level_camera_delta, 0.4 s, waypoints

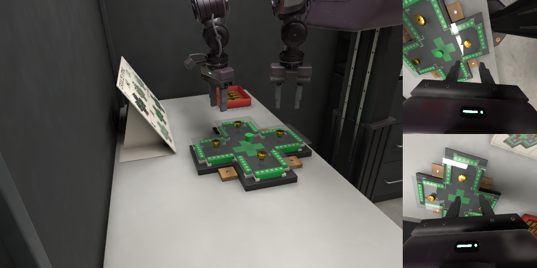R 35 335 829, 1 100 0, -52 0 86, 44. L 243 336 809, 0 100 0, 98 0 -20, 44. Base. Camera 511, -3 46 89, 100 6 0

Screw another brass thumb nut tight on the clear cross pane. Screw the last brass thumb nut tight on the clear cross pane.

R506493514500500499500 L503493487500500500500 B500500500
